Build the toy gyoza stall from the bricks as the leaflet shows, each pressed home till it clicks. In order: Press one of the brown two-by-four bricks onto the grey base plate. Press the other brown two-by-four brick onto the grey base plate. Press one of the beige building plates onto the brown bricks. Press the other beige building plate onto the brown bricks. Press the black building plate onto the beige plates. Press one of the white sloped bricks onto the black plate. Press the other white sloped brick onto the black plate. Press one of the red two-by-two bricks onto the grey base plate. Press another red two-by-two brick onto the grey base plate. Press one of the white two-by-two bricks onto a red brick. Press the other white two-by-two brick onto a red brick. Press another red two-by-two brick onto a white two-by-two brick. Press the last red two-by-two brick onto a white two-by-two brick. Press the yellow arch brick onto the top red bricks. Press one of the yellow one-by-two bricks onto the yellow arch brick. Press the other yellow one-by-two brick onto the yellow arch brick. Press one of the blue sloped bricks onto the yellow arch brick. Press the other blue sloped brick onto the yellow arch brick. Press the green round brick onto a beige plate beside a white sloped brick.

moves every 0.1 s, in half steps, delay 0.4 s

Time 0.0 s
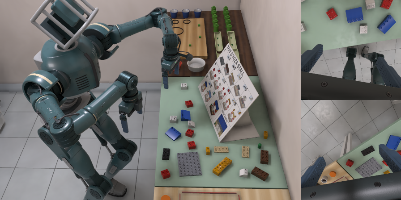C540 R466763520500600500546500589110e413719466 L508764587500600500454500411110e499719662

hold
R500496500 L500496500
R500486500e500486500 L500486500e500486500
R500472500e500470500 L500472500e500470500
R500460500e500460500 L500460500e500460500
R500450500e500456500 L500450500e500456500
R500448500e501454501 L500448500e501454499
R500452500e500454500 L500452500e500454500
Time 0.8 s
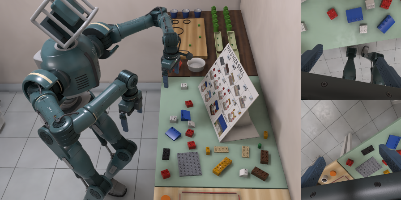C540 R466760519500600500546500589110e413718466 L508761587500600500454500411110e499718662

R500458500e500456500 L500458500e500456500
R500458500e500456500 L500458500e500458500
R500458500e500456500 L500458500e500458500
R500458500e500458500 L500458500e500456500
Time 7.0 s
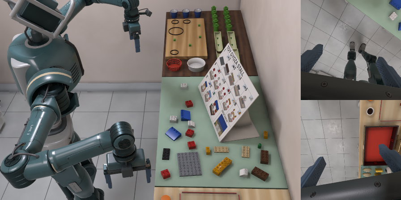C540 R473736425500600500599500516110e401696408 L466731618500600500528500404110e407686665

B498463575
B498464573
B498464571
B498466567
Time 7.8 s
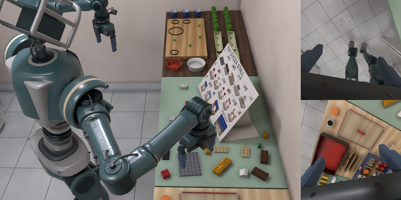C540 R527736449500600500581500559110e470696402 L433731618500600500568500427110e359686633

B498475549
B498478544
B498480540
B499483535
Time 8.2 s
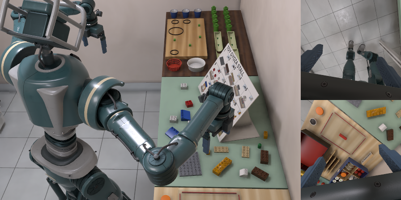C540 R544736465500600500568500573110e497696408 L420731613500600500581500441110e345686615

B499486529
B499488523
B499491518
R500500500 B499494513
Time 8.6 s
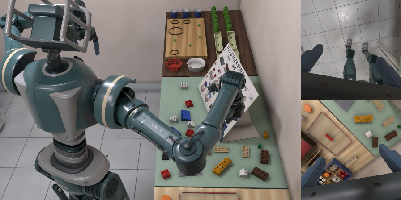C540 R555737480500600500557500582110e517696416 L411731609500600500588500453110e337686599

B499497507
hold
hold
hold
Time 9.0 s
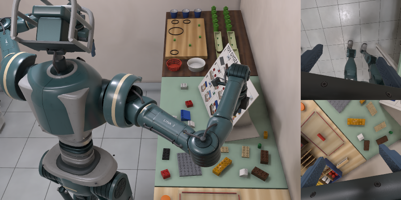C540 R560737488500600500551500586110e527696422 L407731606500600500592500460110e333686591

R520530509500512500460
R541562519500524500460
R556586527500540500460
R564600530500554500466
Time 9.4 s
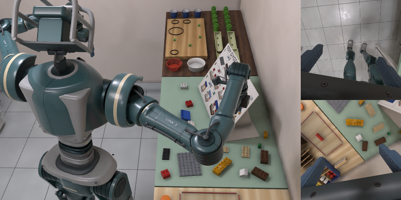C540 R561737489500600500549500587110e528696423 L406731605500600500592500461110e333686589

R566602531500562500500
R564598533500566497500
R563596531500568497500
R563596531501568499500
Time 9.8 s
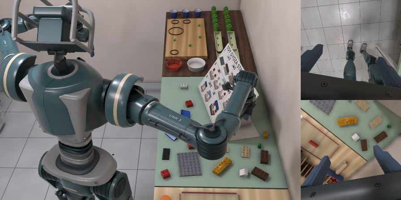C540 R570751494499600500568501573084e532695427 L406731605500600500592500461110e333686589

R564600533501568499500
R566602531500566497500
R563594531500556497500
R556584530501544499500
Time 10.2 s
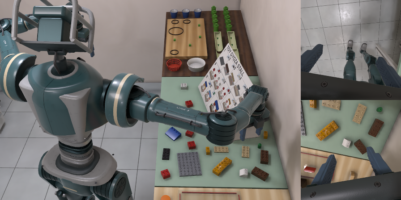C540 R584773500499600500595501531063e541696440 L406731605500600500592500461110e333686589

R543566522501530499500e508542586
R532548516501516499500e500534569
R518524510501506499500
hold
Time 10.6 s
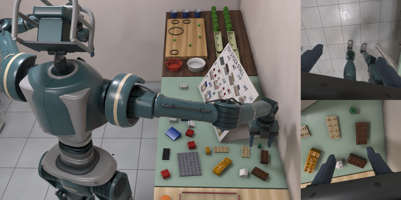C540 R598794507499600499599501487063e548702461 L406731605500600500592500461110e333686589

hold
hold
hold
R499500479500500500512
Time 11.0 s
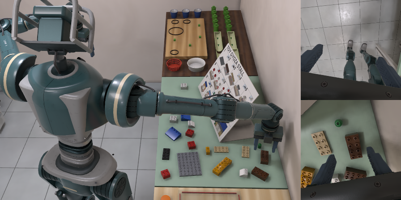C540 R603803509499600500597501476063e548710476 L406731605500600500592500461110e333686589

R498500455
R499500449
R498500460
R498502477
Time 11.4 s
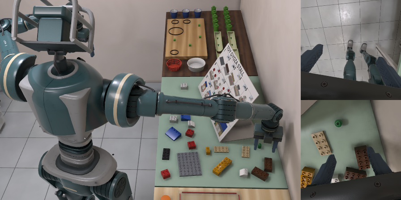C540 R603803509500600500597500476063e548710476 L406731605500600500592500461110e333686589

hold
R500500500
hold
R500504500
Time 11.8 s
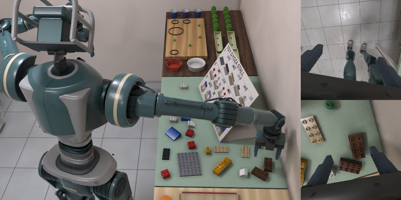C540 R603803499500600500597500476075e548707468 L406731605500600500592500461110e333686589

R500524500500502497500
R501544501
R501550501
R500544500
R500530500
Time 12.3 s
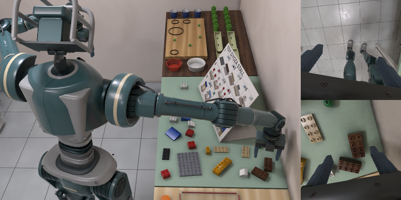C540 R603804499500600500597500476075e548707468 L406731605500600500592500461110e333686589

R501516499
R501506499
hold
hold
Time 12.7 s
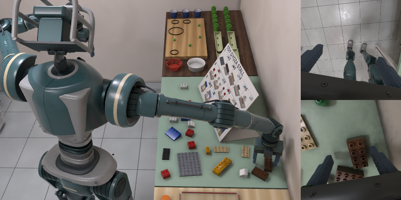C540 R603814499501600500597499475075e547714473 L406731605500600500592500461110e333686589

R500500500500500500460
R500500500500500500460
R500500500500500500460
R500500500500500500460
R500500500500500500460
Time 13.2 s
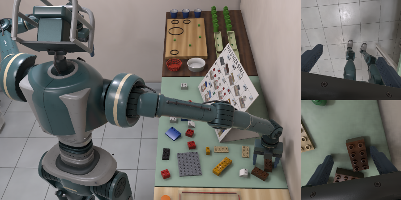C540 R603816499501600500597499475075e547716475 L406731605500600500592500461110e333686589

R500500500500500500460
R500500500500500500463
hold
R500494500
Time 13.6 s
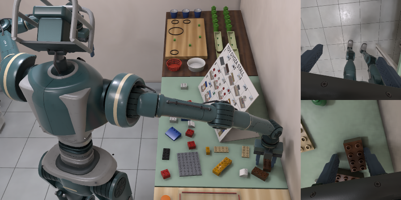C540 R603816499501600500597499475046e547716475 L406731605500600500592500461110e333686589

R500468500
R494438500
R473420498499496501500
R451418497499494501500
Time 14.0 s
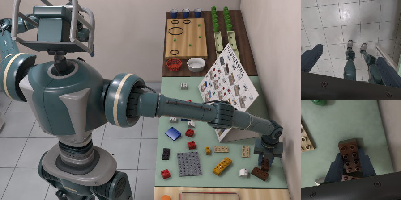C540 R603816499501600500597499475030e547716475 L406731605500600500592500461110e333686589

R422442497500492500500
R395476497501490501500
R381502497500488503500
R378518497499488501500
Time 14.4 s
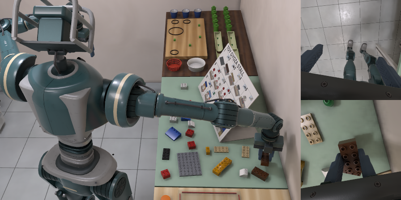C540 R601804499501600500597499477030e548706465 L406731605500600500592500461110e333686589

R380526498499488501500
R380526498499488501500
R378526497500488500500
R378526497500488500500
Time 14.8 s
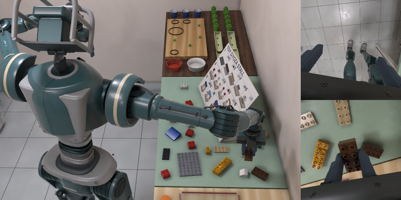C540 R580797498501600500599499484030e544698448 L406731605500600500592500461110e333686589

R380526498500488503500
R383526498500490503500
R394524499500492500500
R408520499500494500500
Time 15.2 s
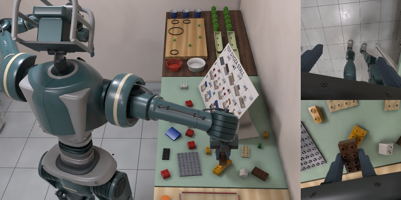C540 R553802498501600500600499493030e542696443 L406731605500600500592500461110e333686589

R428514500500496500500
R448510500
R469506499500498500500
hold
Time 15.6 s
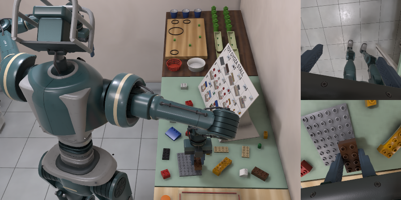C540 R527807498500600500600500501030e544699447 L406731605500600500592500461110e333686589

hold
hold
hold
R497504497501500501500
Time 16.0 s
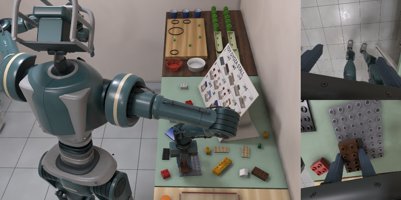C540 R515809497500600500600500503030e545702452 L406731605500600500592500461110e333686589

R493506493503502503500
R494508494
R499508499
R500508500
R500508500
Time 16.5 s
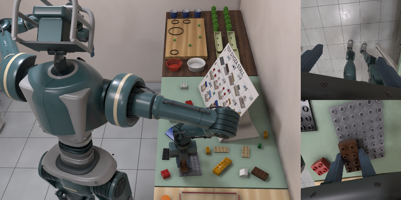C540 R514810497500600501600500503030e545702452 L406731605500600500592500461110e333686589

R500508500
R500506500
R500504500
hold
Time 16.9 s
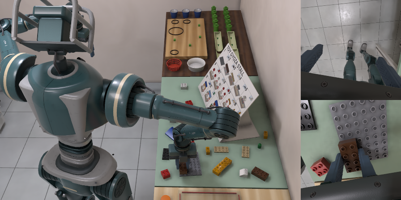C540 R514811496499600501600501502030e545703452 L406731605500600500592500461110e333686589

hold
R500500500
R500498500
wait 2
R500502500
R500504500
R499504499
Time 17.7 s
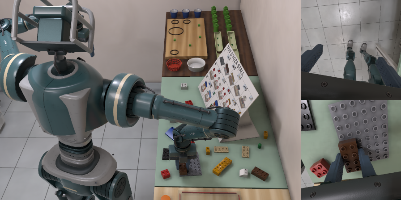C540 R514812496499600501600501502030e546703453 L406731605500600500592500461110e333686589

hold
hold
R500508500
R500514500
R500522500
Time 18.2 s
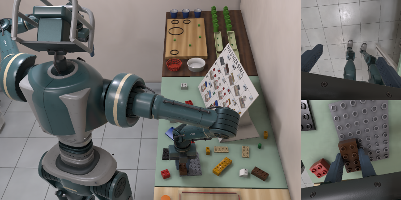C540 R514812496499600501600501502030e546704453 L406731605500600500592500461110e333686589

R500530500
hold
hold
R500516500
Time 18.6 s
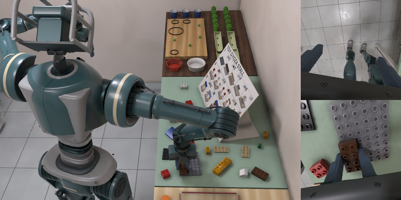C540 R513813496499600501600501502030e546704453 L406731605500600500592500461110e333686589

R500506500
R500502500
R500498500
hold
hold
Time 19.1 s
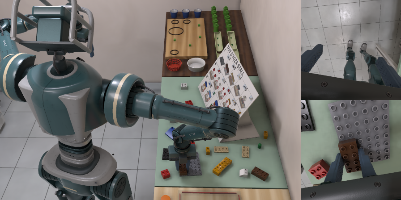C540 R514813496499600501600501502030e546704454 L406731605500600500592500461110e333686589

hold
R500500500500500500511
hold
hold
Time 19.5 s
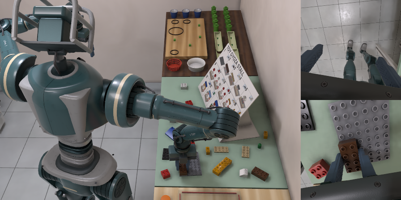C540 R513813496499600501600501502030e546704453 L406731605500600500592500461110e333686589

hold
R500482500
R500450500
R511418506
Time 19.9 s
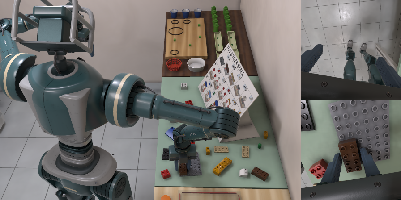C540 R514813496499600501600501502041e546704453 L406731605500600500592500461110e333686589

R529396513
R548396521
R562414527500500503500
R560438528
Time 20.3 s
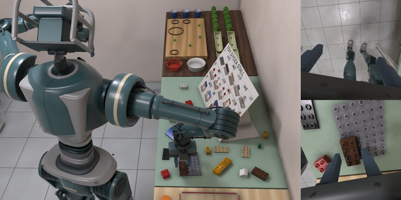C540 R514806497499600501600501502041e545701450 L406731605500600500592500461110e333686589

R552458525e495504491
R535476516
R515490507
R504498502
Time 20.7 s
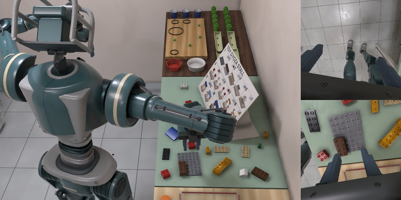C540 R525785502498600502600502502041e539692438 L406731605500600500592500461110e333686589

hold
hold
hold
B499500500
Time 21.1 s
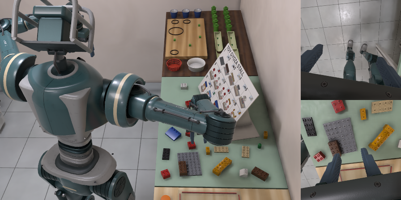C540 R531781505498600502600502502041e538692436 L406731605500600500592500461110e333686589

B492496500
B478490500
B464484500
B455480500
B453478499
B457480499
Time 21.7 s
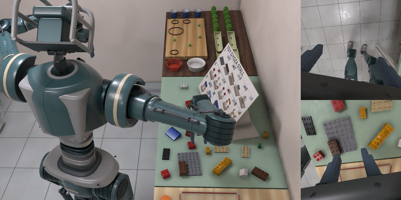C540 R531781503498600501600501502041e538692435 L406731603500600499592499461110e333686588

B466485500
B480491500
hold
hold
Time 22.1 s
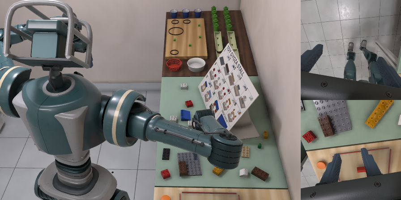C540 R532781480498600502600501502041e539692415 L407731581500600500592500461110e334686568

hold
hold
hold
hold
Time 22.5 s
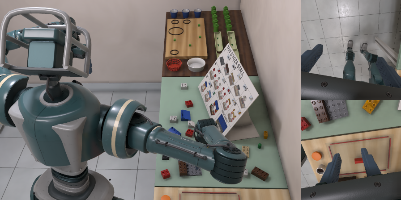C540 R533781472498600502600502502041e539692404 L408731573500600500592500461110e334686557

hold
R531510506500492500506
R565522513500482500500
R590532519500470500500
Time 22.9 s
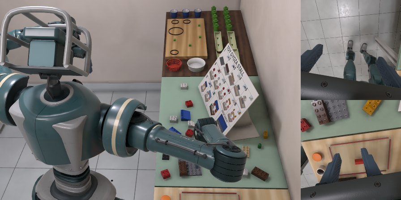C540 R533781472498600502600502502041e539692405 L408731573500600500592500461110e334686558

R605538524499460499500
R613540526499452499500
R615540526500446500500
R618540526500446500500
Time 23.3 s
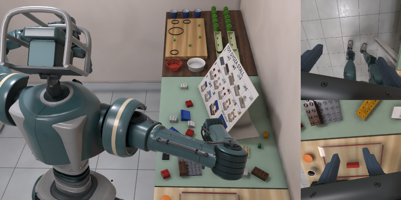C540 R542784474498600501599501512047e541693406 L408731573500600500592500461110e334686558

R615540526500448497500
R604538523500456497500
R590532519501466499500
R569524515501478499500
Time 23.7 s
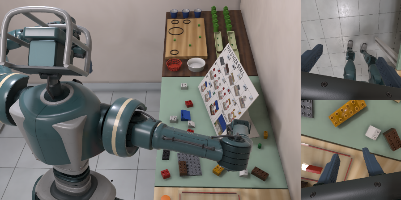C540 R567793480498600500588502547047e546698417 L408731573500600500592500461110e334686558

R549518511500488497500
R525508506
R507502502
hold
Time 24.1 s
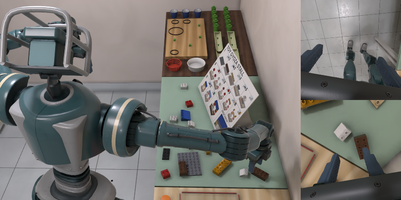C540 R589801484499600500571501571047e549706433 L408731573500600500592500461110e334686558

R500500500500500500500
hold
hold
R503528503500498500500
R506552506e498524541
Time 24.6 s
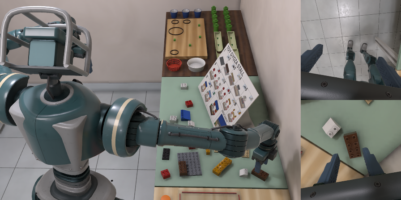C540 R594803486500600500568500573047e549709438 L408731573500600500592500461110e334686558

R506556506e495528541
R504544504
R499532499
R500516500
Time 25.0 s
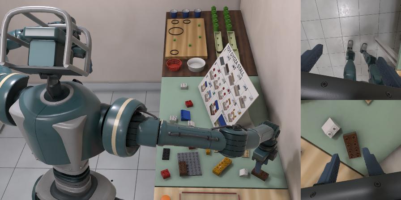C540 R594805486500600500568500573047e549711440 L407731573500600500592500461110e334686558

R500506500
hold
hold
hold
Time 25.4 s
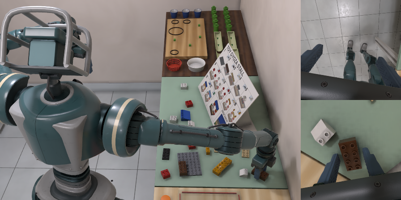C540 R595815486500600500568500574047e548716447 L408731573500600500592500461110e334686558

R500500500500500500460
R500500500500500500460
R500500500500500500460
R500500500500500500467
hold
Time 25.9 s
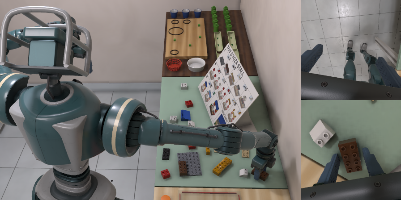C540 R595816486500600500568500574047e548717447 L408731573500600500592500461110e334686558

hold
R496482501
R489450503500502500500
R463434510500510500500
R422442522500520500500
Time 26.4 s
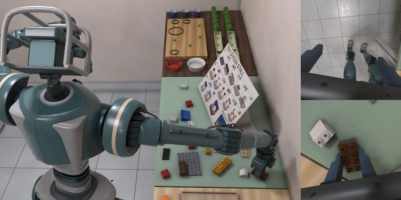C540 R595816486500600500568500574031e548717447 L408731573500600500592500461110e334686558

R392462531499528501500
R379480538499534501500
R374492539500538500500
R374496539500540500500
